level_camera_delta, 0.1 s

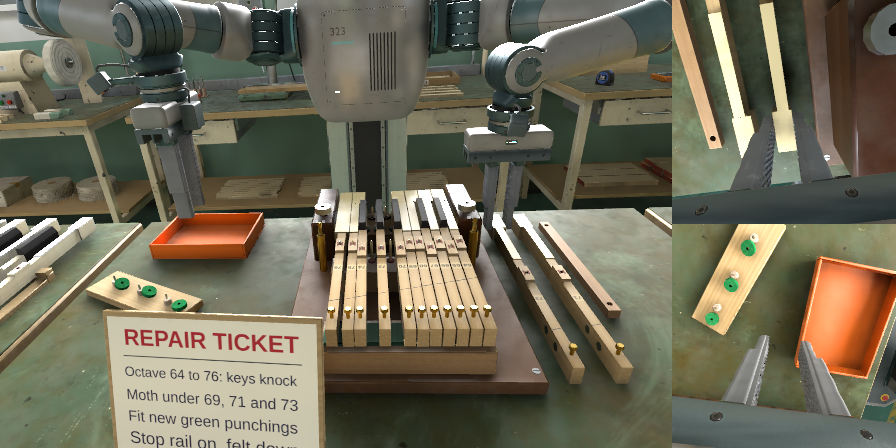R -252 266 626, 0 100 0, 7 0 100, 35. L 266 360 684, 0 100 0, -100 0 7, 22. Camera 372, -3 45 89, 100 7 0

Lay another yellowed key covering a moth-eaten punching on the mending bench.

R500500500 L500501500500500500515
